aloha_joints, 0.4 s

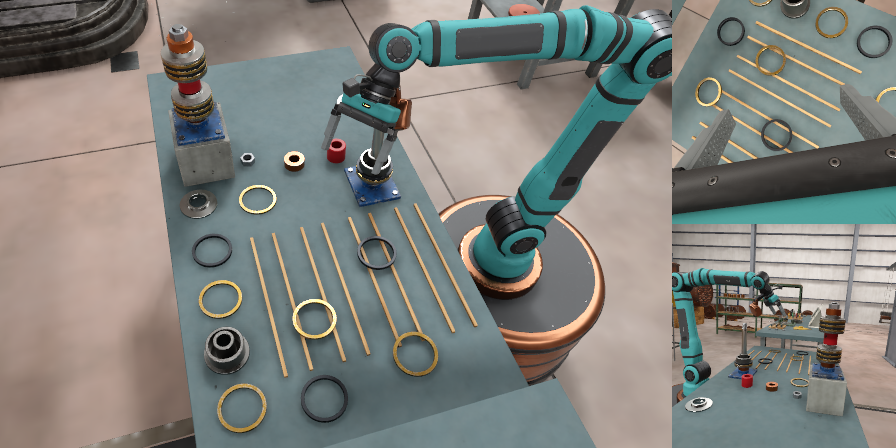R joints 9 -15 106 29 66 125, 595 15 336, 45 37 -81, 64 -77 0, 110. Camera 890 746 1111, -22 -58 -79, -95 30 4
[0.155, -0.265, 1.857, 0.498, 1.153, 2.184, 1.00]

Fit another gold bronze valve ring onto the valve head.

[-0.035, -0.183, 1.928, 0.387, 0.924, 2.399, 1.00]
